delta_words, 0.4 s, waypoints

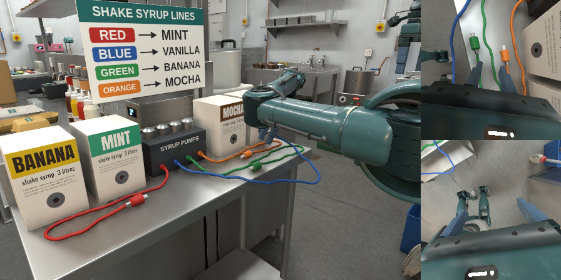R 589 85 821, 0 100 0, 85 0 52, 110. L 178 307 850, -41 90 -13, -32 -1 95, 37. Base. Camera 390, -1 34 94, 100 2 0

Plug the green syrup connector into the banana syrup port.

R right 0 L left 19 down 21 near 51 tipnear 1 ccw 23 tipright 2 B500500500
